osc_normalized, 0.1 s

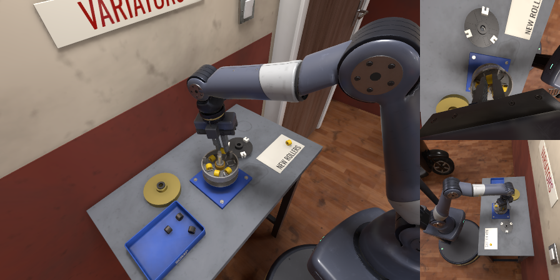R 506 214 127, -13 -12 -98, -73 -66 17, 14. Camera 108 459 631, 63 -32 -71, -51 -86 -6

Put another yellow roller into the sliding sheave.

[0.001, -0.001, -0.030, 0.002, -0.005, -0.007, 1.00]
